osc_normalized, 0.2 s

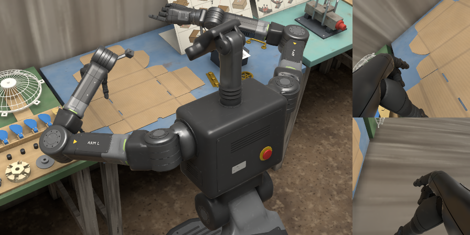R 694 -176 214, 90 4 -44, 14 92 37, 72, tips 15 -12 123, 15 106 124, 6 43 74, -10 40 66, -22 39 60. L 548 190 121, 0 0 -100, -100 0 0, 72, tips 15 12 123, 15 -106 124, 6 -44 74, -10 -40 66, -22 -39 60. Base. Camera -655 684 1211, 59 -41 -69, -55 -84 3

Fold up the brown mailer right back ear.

[0.012, 0.031, -0.273, 0.189, 0.459, -0.106, -0.50, 0.000, 0.000, 0.000, 0.000, 0.000, 0.000, 0.000, 0.000, 0.000, 0.000, 0.000, 0.000, 0.000, 0.000, 0.000, 0.000, 0.000, 0.000, 0.000, 0.000, 0.000, -0.50, 0.000, 0.000, 0.000, 0.000, 0.000, 0.000, 0.000, 0.000, 0.000, 0.000, 0.000, 0.000, 0.000, 0.000, 0.000, 0.000, 0.000, 0.000]
